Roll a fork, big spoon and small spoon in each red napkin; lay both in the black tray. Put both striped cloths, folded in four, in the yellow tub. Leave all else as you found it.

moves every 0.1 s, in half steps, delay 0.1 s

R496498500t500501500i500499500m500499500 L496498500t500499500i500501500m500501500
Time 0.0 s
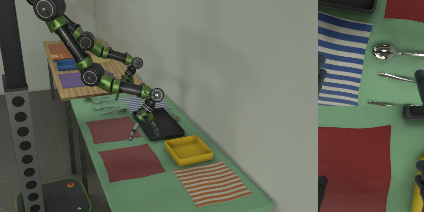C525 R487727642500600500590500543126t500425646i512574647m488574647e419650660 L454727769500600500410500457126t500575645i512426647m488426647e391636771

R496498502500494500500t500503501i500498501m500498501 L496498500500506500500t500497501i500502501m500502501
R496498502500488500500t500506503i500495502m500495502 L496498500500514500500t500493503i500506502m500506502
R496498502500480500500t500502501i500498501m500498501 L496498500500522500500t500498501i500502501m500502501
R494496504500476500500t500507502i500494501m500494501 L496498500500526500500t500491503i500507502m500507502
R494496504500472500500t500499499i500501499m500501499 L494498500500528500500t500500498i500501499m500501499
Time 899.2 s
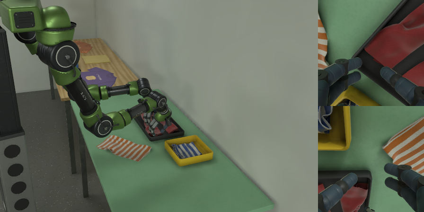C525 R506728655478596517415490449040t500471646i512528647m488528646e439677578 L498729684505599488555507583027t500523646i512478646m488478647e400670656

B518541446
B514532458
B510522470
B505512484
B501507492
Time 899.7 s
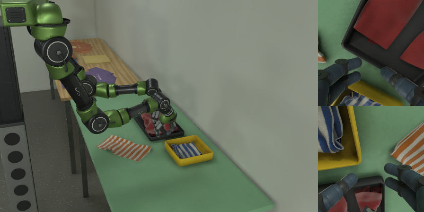C525 R513728651481596520408490463040t500471646i512528647m488528646e433677586 L510729681503599487567507574027t500523646i512478646m488478647e409671670

B497510488
B494520476
B491532462
B489543451
B488552440
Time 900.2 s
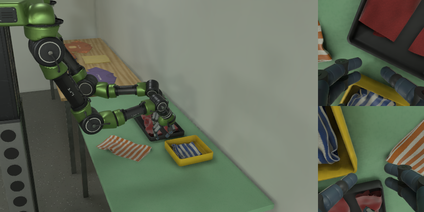C525 R510728644483596522405490471040t500471646i512528647m488528646e427677588 L510728675501599488573507568027t500523646i512478646m488478647e408671674

B487558432
B486563425
B485566421
B485568420
B485567421
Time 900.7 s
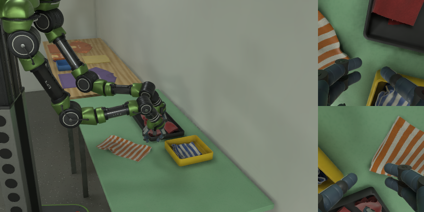C525 R497728634489596526401490497040t500471646i512528647m488528646e404677600 L504728663498599488588507547027t500523646i512478646m488478647e407670687

B486564425
B487559430
B488552438
B489543448
B491533460
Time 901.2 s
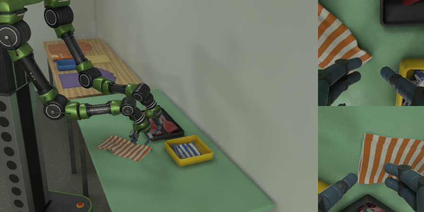C525 R483728627496596527403490521040t500471646i512528647m488528646e383677617 L497728654495599488597507523027t500523646i512478646m488478647e408670700

B494522473
B497511486
hold
hold
hold
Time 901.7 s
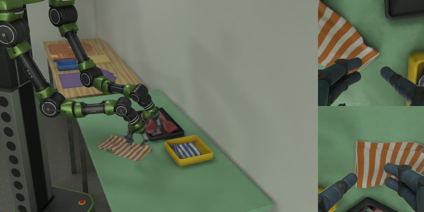C525 R478728625498596528405490528040t500471646i512528647m488528646e377677623 L494728650495599489598507517027t500523646i512478646m488478647e409670704

hold
hold
L498512504501500502500t500499500i500501500m500501500
L500530500503502503500i500499500m500501500
L503550497504502505500t500495498i500502499m500503499
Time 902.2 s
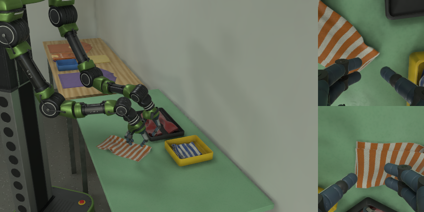C525 R478728625498596528405490528040t500471646i512528647m488528646e376677623 L494730650494599489598508517026t500522646i512479646m488479647e410670704

L503562495504502505500t500499500i500502500m500502500
L503570497t500497499i500502500m500502500
L500570500503500503500t500494498i500504499m500504499
L498566501t500501500i500500501m500500501
L498554501t500503501i500499501m500499501
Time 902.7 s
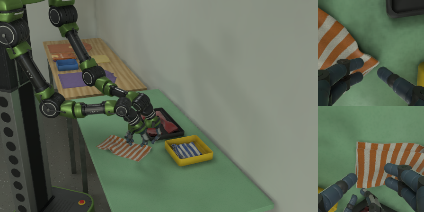C525 R478728624498596528405490528040t500471646i512528647m488528646e377677623 L495742650491599492598510516018t500517644i512482646m488482646e413667702

L496536501
Lm500499500
hold
hold
L498498501
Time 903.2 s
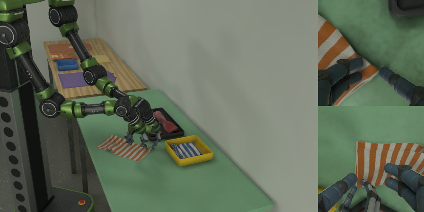C525 R478728624498596528405490528040t500471646i512528647m488528646e376677623 L495748650491599492598510516023t500521645i512480647m488480647e415665700

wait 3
L498500501
hold
L497502503
L496500501498500501500t500498499i500503499m500503499
Lt500492498i500507498m500507498
L493500501498500504500t500487495i500511496m500511496
L493500501500502506500t500483493i500514495m500514495
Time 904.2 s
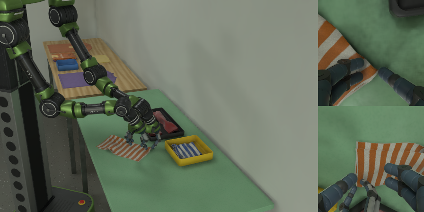C525 R478728624498596528405490528040t500471646i512528647m488528646e376677623 L495749650490599491598511516018t500518645i512483646m488483646e415665700

L493498501498502507500t500487494i500511496m500511496
L493498501498500507500t500491497i500508498m500508498
L493500501498500507500i500505499m500506499
L493500501t500495499i500505499
L492498499t500494498i500506498m500506498
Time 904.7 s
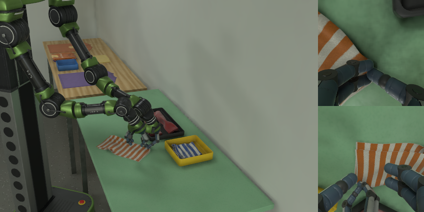C525 R478728624498596528405490528040t500471646i512528647m488528646e376677623 L494749649486599490598515516000t500503639i512495642m488495643e416664700

L492498499500500503500i500506498m500507498
L492498499t500493498i500507498
L493500501t500493497m500507497
Lt500492497i500507497m500507497
L496500501t500492496i500508497m500508497
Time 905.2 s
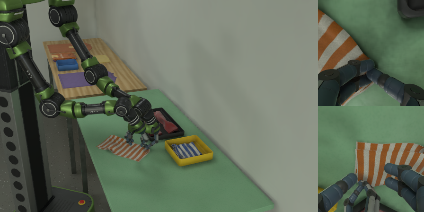C525 R478728624498596528405490528040t500471646i512528647m488528646e376677623 L493749649484598490597517516000t500502641i512496644m488496644e417664700

hold
Lt500492496
Li500508496m500509496
Lt500491496
hold
Li500509496
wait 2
L497494500
L496490501
L496484501
L496478501
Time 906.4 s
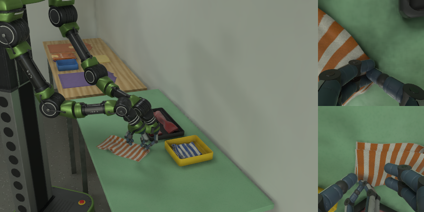C525 R478728624498596528405490528040t500471646i512528647m488528646e376677623 L492749649484598490597517515000t500502641i512497644m488497644e416665700

L496476501
L496474501
L497476503
L497480503
L497486503
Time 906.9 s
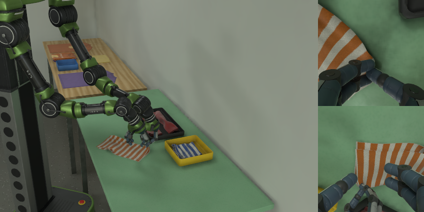C525 R478728624498596528405490528040t500471646i512528647m488528646e376677623 L492745649484598490597517515000t500502641i512497644m488497644e415666701

hold
hold
hold
hold
L497494503499502498500
L496488501500504497500
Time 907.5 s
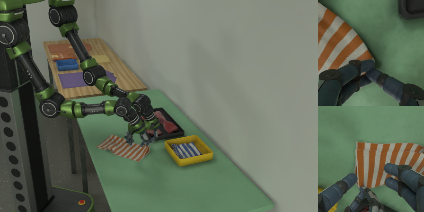C525 R478728624498596528405490528040t500471646i512528647m488528646e376677623 L492743649484598490597517515000t500502641i512497644m488497644e414667701

L494480502499506496500
L493476504498508494500
L493472504496508493500m500509496
L493472504498508491500t500505505i500498503m500498503
L494478502t500504505i500500503m500500503
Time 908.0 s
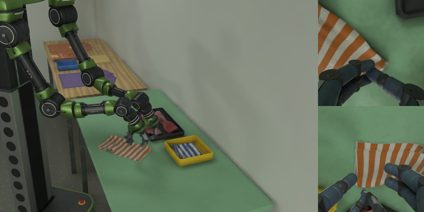C525 R478728624498596528405490528040t500471646i512528647m488528646e376677623 L491739650487599490598514511000t500502641i512497644m488497644e411669703

Lt500504502i500498501m500499501
Lt500493497i500507497m500508497
Lt500489494i500510495m500510495
Lt500492497i500508497m500507497
L500500500502502499500t500496498i500504498m500504498
L500502500500504497500t500499500i500501500m500501500
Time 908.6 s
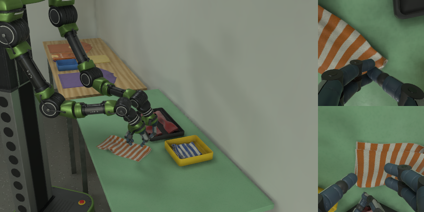C525 R478728624498596528405490528040t500471646i512528647m488528646e377677623 L491737650489599490599512509000t500503644i512497646m488497646e409671704

L503504500502506496500t500511501i500489500m500489500
L504506499502508496500t500510502i500492501m500492501
L507508499503508495500t500511501i500490500m500490500
L506510498502508493500t500507501i500494501
L504514499502508493500t500508500i500491500m500491500
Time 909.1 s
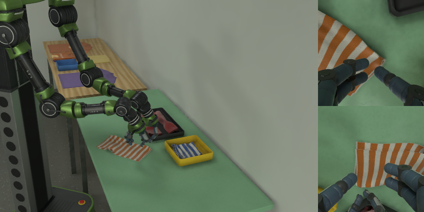C525 R478728624498596528405490528040t500471646i512528647m488528646e377677623 L492739649491599491599509505010t500515646i512487646m488488646e409670704

L504516499502508493500t500505500i500495500m500495500
L503518500t500507500i500491500m500491500
L503520500502504496500t500507500i500492500m500492500
L500522500
L500522500
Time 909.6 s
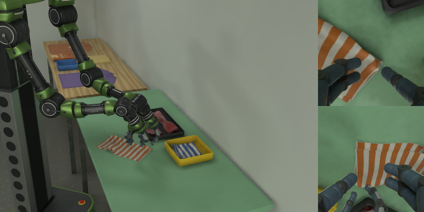C525 R478728624498596528405490528040t500471646i512528647m488528646e376677623 L493742649494600493600506501032t500525646i512476647m488476646e409670703

L497522500
L498520501
L498518501
L498516501
L498512501
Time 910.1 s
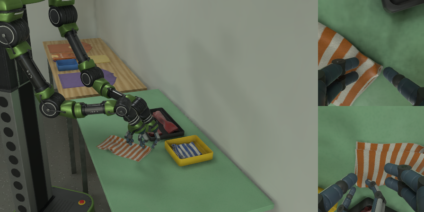C525 R478728624498596528405490528040t500471646i512528647m488528646e376677623 L493747649495600493600505501035t500527646i512474647m488474646e410669703

hold
hold
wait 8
L498502501
hold
hold
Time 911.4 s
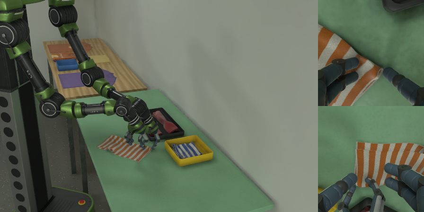C525 R478728624498596528405490528040t500471646i512528647m488528646e376677623 L493748649495600493600505501035t500527646i512474647m488474646e411669702

L496500501
L496502501t500501500
hold
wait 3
L498504501499500498500
L497504500500500497500
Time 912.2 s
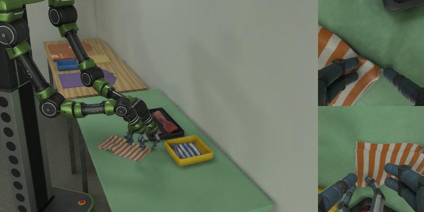C525 R478728624498596528405490528040t500471646i512528647m488528646e377677623 L493749649495600493600505501036t500527645i512474647m488474646e411669702

L496504501499500496500
L496502501499500496500
hold
hold
L496504501t500496499i500503500m500503499
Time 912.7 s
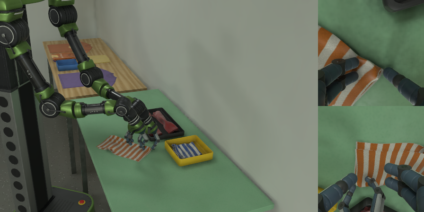C525 R478728624498596528405490528040t500471646i512528647m488528646e377677623 L493749649498600493600502501035t500527645i512474646m488474646e410670703

L493504501t500491498i500506499m500507499
L491504502501500502500t500486496i500510498m500510498
L491504502t500490497i500509498
L491502502500500503500t500489496i500512497m500510497
L493502501t500492498i500510498m500509498
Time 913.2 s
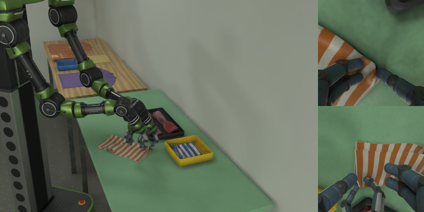C525 R478728624498596528405490528040t500471646i512528647m488528646e377677623 L492749649497600493600503501016t500515642i512481645m488483645e409670703

L493502501500500503500t500493498
L493502501500500503500t500495499i500506499m500505499
L491502502500500506500t500496499m500505499
L491502502t500497500i500503500m500504500
L493502501t500499501i500501501m500502500
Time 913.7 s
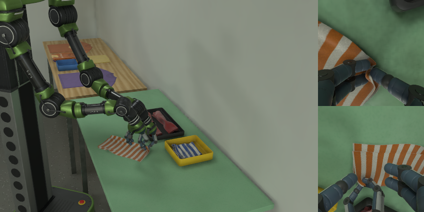C525 R478728624498596528405490528040t500471646i512528647m488528646e377677623 L491750649495600493600505501000t500507640i512491643m488491643e409670703

L496502501500502503500t500500502i500500502m500500501
L496504501t500502502i500498502m500499501
Li500497502
Lt500502502m500499501
Lt500503502i500496502
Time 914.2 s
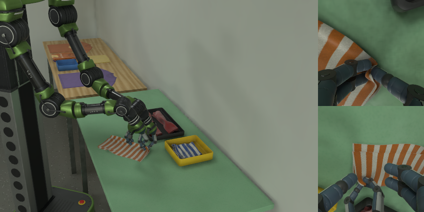C525 R478728624498596528405490528040t500471646i512528647m488528646e377677623 L491750649493600493600507500001t500509643i512492644m488490645e410670703

Lt500504502m500499501
hold
L496504501m500499501
L494504502500500503500t500504502i500496502m500498501
L493502501500500506500t500503502m500499501
L493502501501500507500t500499500i500499501m500502499
L493504501501500507500t500494498i500504499m500506498
L493504501500500506500t500489495i500508497m500510496
L491502502t500489495i500508497m500510496
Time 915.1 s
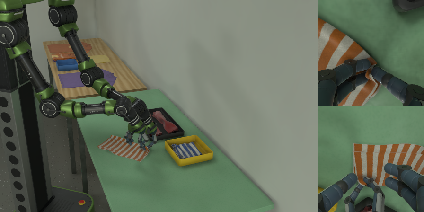C525 R478728624498596528405490528040t500471646i512528647m488528646e377677623 L490749649491599493600510500001t500508643i512491645m488491645e411669702

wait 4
L496502501
hold
hold
L496494501
L494488502499502498500
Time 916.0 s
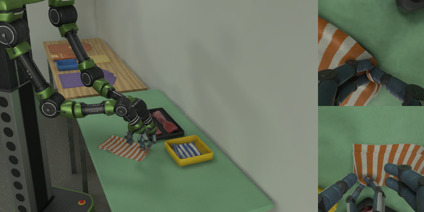C525 R478728624498596528405490528040t500471646i512528647m488528646e377677623 L490749649489599493599511500000t500507643i512492644m488493645e411669702

L494480502499504498500
L494474502497506497500i500507498
L494468502497506497500
L494466502497506497500t500491496m500508497
L494462502497506497500t500490496i500507497
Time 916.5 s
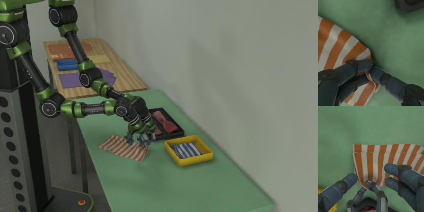C525 R478728624498596528405490528040t500471646i512528647m488528646e377677623 L489746649490599492599510497000t500506643i512493645m488493645e408671704

L495462504497508497500
L494460505496508495500i500508497
L494460502495508497500t500490495m500509496
L493464504
L494468502496506498500
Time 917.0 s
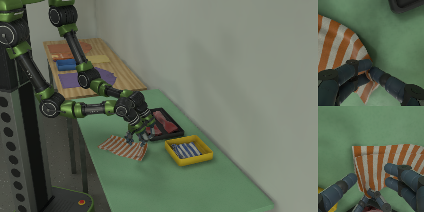C525 R478728624498596528405490528040t500471646i512528647m488528646e377677623 L488738649492599490599507492000t500506643i512493645m488493645e405673707

L495472504497506497500
L497476503
L497484503499504498500
hold
hold
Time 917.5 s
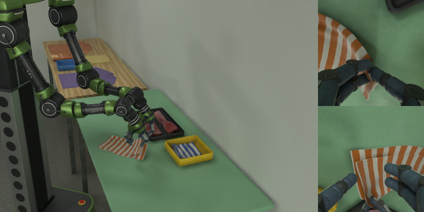C525 R478728624498596528405490528040t500471646i512528647m488528646e377677623 L488733650493599489599505488000t500506643i512493645m488493645e403675709

hold
R503502503503500503500 L498496501
R508508506505500506500 L498494501
R516514510508502509500 L500492500498500501500
R522518510510502512500 L501490502497500500500
R526520512510502515500 L501490502
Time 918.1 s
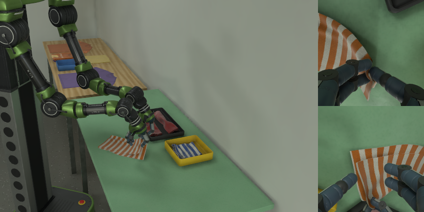C525 R479729625495595530405487528040t500471646i512528647m488528646e379676623 L487733650493599488599506488000t500506643i512493645m488493645e403675709

R527520513512502516500 L500488503497500500500
R527522513512502516500 L500488503497500500500
R525520513512502514500 L500488503496500501500
R522518510510502512500 L498490501
R516514510508502509500 L498492501
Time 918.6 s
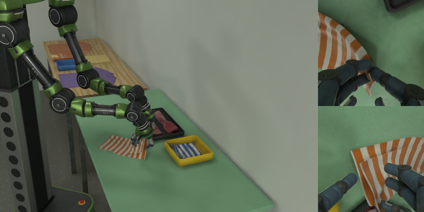C525 R485734627486592537407474527040t500471646i512528647m488528646e391669622 L488731650493599487599506488000t500506643i512493645m488493645e403675709

R511508506505502506500
R504504505
L498496501
hold
hold
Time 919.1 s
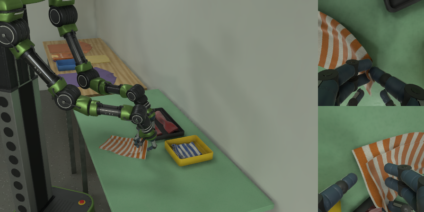C525 R487736629482589541409469527040t500471646i512528647m488528646e396665621 L488730650492599486599506488000t500506643i512493645m488493645e403675710

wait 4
R496498501
hold
hold
hold
R501502504
R502506506t500501500
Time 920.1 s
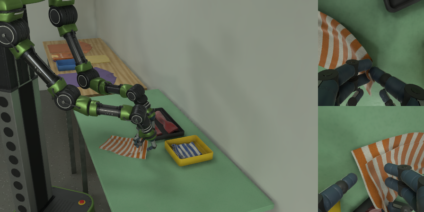C525 R487736629482589541409469527040t500471646i512528647m488528646e396665621 L488730650492599486599506488000t500506643i512493645m488493645e403675710

R505512509
R505516512503498500500
R505520512
R503522513
R501524510
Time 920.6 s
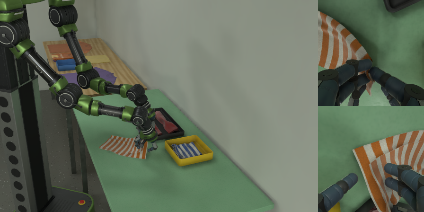C525 R489739630482589542409469526039t500472646i512528647m488528646e398663621 L488730650492599486599506488000t500506643i512493645m488493645e403675710

R498526510502498499500
R497524508
R495524507
R495520507502500499500
R494518505
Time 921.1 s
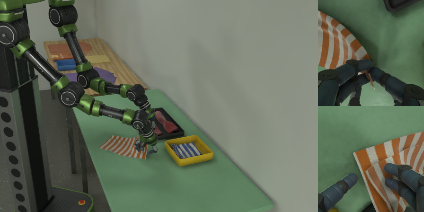C525 R489745632482589543408469525039t500472646i512528647m488528646e401661621 L488730650492599486599506488000t500506643i512493645m488493645e403675710

R495510504502500499500
hold
hold
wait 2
R494498502t500503500i500497500m500497500
R491496502t500504499i500497499m500498500
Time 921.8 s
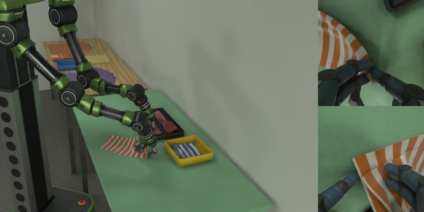C525 R488746633482588543408469525039t500472646i512528647m488528646e401661621 L488730650492599486599506488000t500506643i512493645m488493645e403675710

Rt500503500i500496500m500497500
R491496502t500505500i500495500m500496500
R490496504i500495500m500496500
R490494504t500505500i500495500m500496500
R490494504t500504500i500495500m500496500
